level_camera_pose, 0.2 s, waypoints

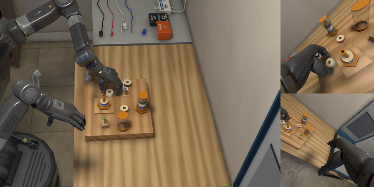R -206 1160 836, 0 100 0, 100 0 7, 96, tips 15 -12 123, 21 106 124, 4 106 125, -13 107 122, -28 104 102. L -68 1392 1195, 0 100 0, -100 0 1, 41, tips 15 -19 124, 24 -76 125, 6 -76 125, -10 -40 66, -22 -39 59. Camera 1467, 4 76 65, 100 -5 0
R449790459500600500600500507096t500500500i500500500m500500500r500500500l500500500 L483848549500600500400500501041t500500500i500500500m500500500r500500500l500500500

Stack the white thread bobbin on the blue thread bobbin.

L483850549500600500400500501035t500497500i500504500m500504500r500500501l501500499
